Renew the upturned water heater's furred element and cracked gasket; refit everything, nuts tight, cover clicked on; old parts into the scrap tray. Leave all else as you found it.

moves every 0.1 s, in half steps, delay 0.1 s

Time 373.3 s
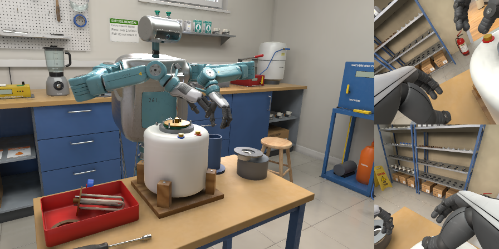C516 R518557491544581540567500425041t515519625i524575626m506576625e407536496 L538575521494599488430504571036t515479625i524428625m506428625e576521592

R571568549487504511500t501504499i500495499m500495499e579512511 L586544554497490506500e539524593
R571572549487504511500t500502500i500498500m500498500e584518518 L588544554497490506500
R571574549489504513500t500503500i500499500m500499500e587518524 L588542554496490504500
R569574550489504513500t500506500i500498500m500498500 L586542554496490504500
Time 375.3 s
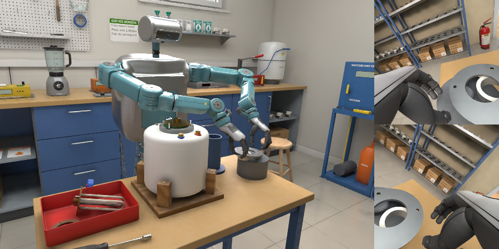C516 R559607519516598513561500420035t515521624i524572625m506572625e464548523 L590609551481595475417498556036t515479625i524428625m506428625e587536645

R507516507 L493514491e503502486
R511510513 L491508489
R513504515 L489502487
R511502513 L489498487
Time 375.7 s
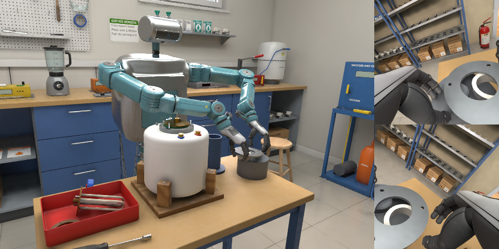C516 R561610520516598513561501420035t515521624i524572625m506572625e465550526 L588612549481595475417498556036t515479625i524428625m506428625e587536642

R509502509 L489500489
R509500509 L491500491
R507500509 L491500491
R505500508
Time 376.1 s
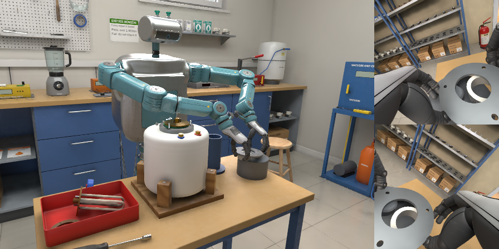C516 R563610522516598512560500420035t513521624i523572625m506572625e468550529 L586612548481595476417498556036t514479624i524427625m506428625e587537639

L493496495
R503494506502500496500t503500500 L496490496502500498500t502500500
R503490506503500494500t504500500 L496482496502500496500t503500500
R502486504505500493500i501500500 L493476495503502494500
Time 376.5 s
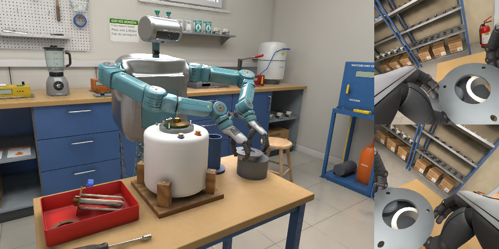C516 R563610522517598513560500420036t512521624i523572625m506572625e467550529 L586611547483596477417498555036t513478624i523427625m506428625e587537639

R503480506505500493500t505500500 L496470496503502494500t504501500i501502500
R503464506503498494500 L495458494
R503448506t506500501 L496446496t504501500
R503452506500500498500t506500501e501472490 L496452496
